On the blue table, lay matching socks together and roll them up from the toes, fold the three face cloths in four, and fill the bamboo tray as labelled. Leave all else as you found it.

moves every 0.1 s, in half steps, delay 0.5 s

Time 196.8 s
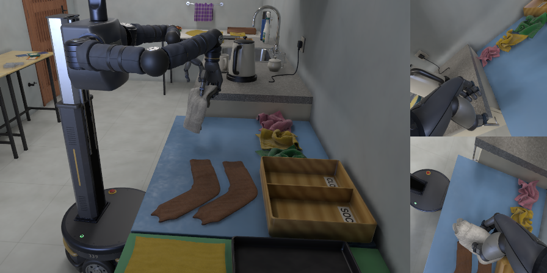C527 R503612570469574440533567566010t515536623i521560625m504561625r487557621l472558609e463568520 L493621657500600500400500498040t515481625i521426625m504426626r488425622l473423609e458577736

B500500450
R499500498 L499500498 B500500445
B500500439
B500500435
B500500431
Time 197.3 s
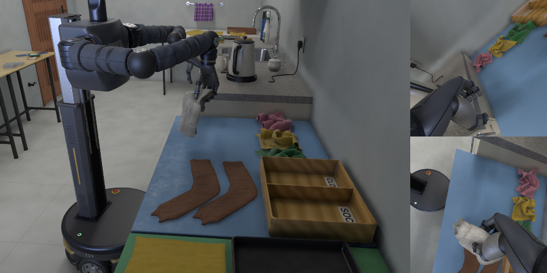C527 R496612554461574445542567561010t515536623i521560625m504561625r487557621l472558609e450569510 L497621641500600500401500511040t515481625i521426625m504426626r488425622l473423609e473577725

L499500498 B500500427
B500500423
B500500421
R497500499 B500500419
B500500417
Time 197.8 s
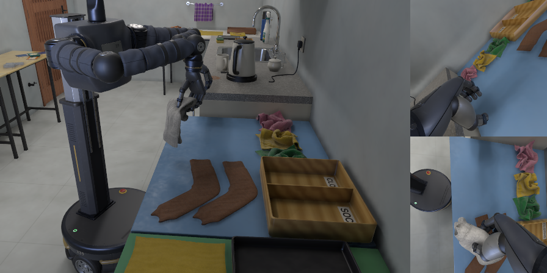C527 R477612528450574456555567550010t514536623i521560625m504561625r487557621l472558609e422569497 L500621614500600501406500534040t515481625i521426625m504426626r488425622l473423609e496577701

B500500416
B500500416
B500500417
B500500417
B500500419
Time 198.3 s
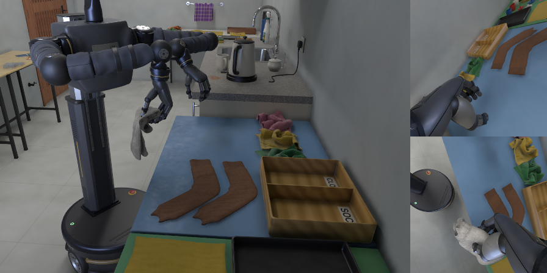C527 R446612504439574473567567531010t514536623i521560625m504561625r487557621l472558609e384569491 L493621578500600501421500561040t515481625i521426625m504426626r488425622l473423609e515577663

B500500421
B500500424
B500500426
B500500430
B500500435
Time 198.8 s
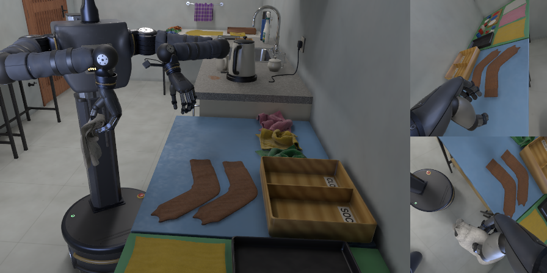C527 R407612490433574493574567508009t514536623i521560625m504561625r487557621l472558609e345569496 L475621546500600501443500582040t515481625i521426625m504426626r488425622l473423609e523577619

B500500440
R503498501 B500500445
L501498502 B500500450
B500500456
B500500463
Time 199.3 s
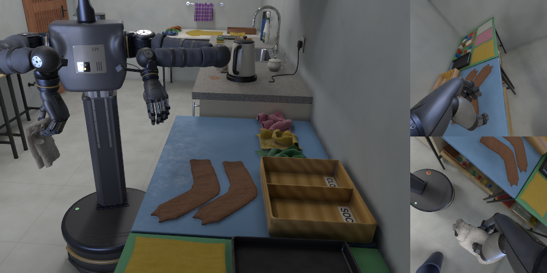C527 R372612487434574512573567488009t514536623i521560625m504561625r487557621l472558609e313569511 L452621523501600500468500595040t515481625i521426625m504426626r488425622l473423609e518577580

B500500469
L503500501 B500500476
R502500499 B500500482
L503500501 B500500490
R503500501 B501500496
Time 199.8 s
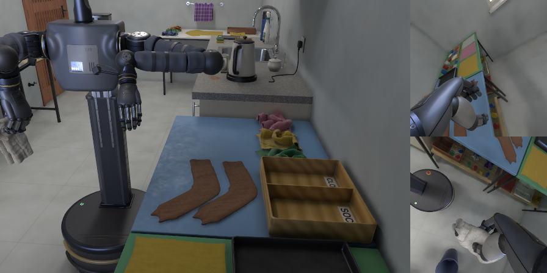C527 R350612491437574523570567476009t514536623i521560625m504561625r487557621l472558609e295569525 L435621513501600500484500599040t515481625i521426625m504426626r488425622l473423609e509577557

B507500500
B519500500
B532500500
B543500500
B552500500
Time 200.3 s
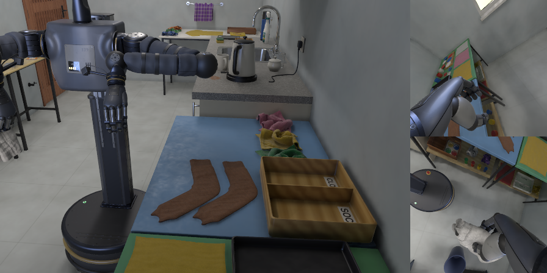C527 R341612493439574527568567471009t514536623i521560625m504561625r487557621l472558609e290569530 L428621509501600500491500600040t515481625i521426625m504426626r488425622l473423609e505577549

B558500499
B562500499
B563500499
B561500500
B557500500
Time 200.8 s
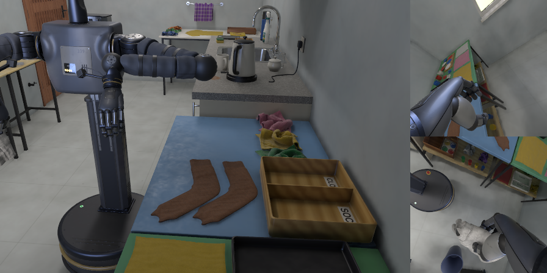C527 R340612478439574527568567471009t514536623i521560625m504561625r487557621l472558609e288569512 L426621494501600500492500600040t515481625i521426625m504426626r488425622l473423609e503577531

B550500499
B540500499
B529500500
R501496506 B517500500
hold
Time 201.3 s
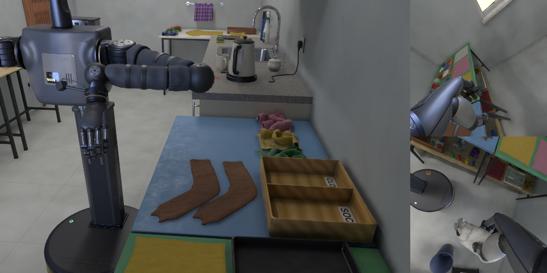C527 R336613441439574528568567471009t514536623i521560625m504561625r487557621l472558609e285569479 L423621457501600500492500600040t515481625i521426625m504426626r488425622l473423609e500577498

hold
B500500500
B502500500
B503500500
B504500500
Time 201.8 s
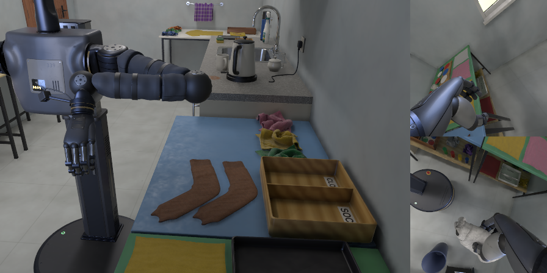C527 R335613427439574528568567471009t514536623i521560625m504561625r487557621l472558609e283569465 L421621443501600501492499600040t515481625i521426625m504426626r488425622l473423609e499577484

B504500500
B504500500
B505500500
B506500500
B507500500
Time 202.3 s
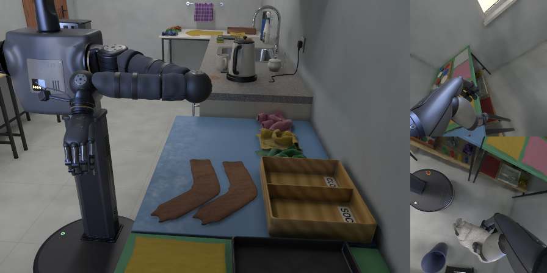C527 R335612427439574528568567470009t514536623i521560625m504561625r487557621l472558609e283569464 L421621443501600500492500600040t515481625i521426625m504426626r488425622l473423609e499577483

B507500500
B507500500
B508500500
B509500500
B509500500
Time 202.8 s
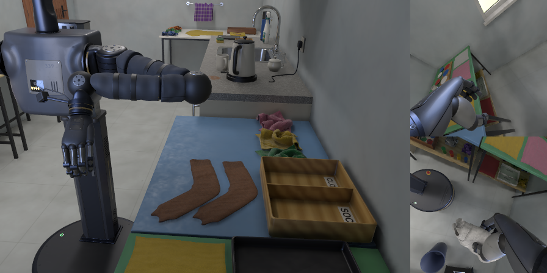C527 R334612424439574528568567470009t514536623i521560625m504561625r487557621l472558609e283569461 L421621439501600500492500600040t515481625i521426625m504426626r488425622l473423609e498577480

B509500500
B509500500
B510500500
B510500500
B511500500
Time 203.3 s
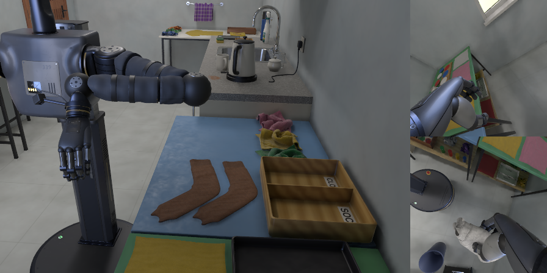C527 R334612420439574528568567470009t514536623i521560625m504561625r487557621l472558609e283569457 L420621435501600500492500600040t515481625i521426625m504426626r488425622l473423609e498577475

B511500499
B511500499
B510500500
B511500500
B511500500
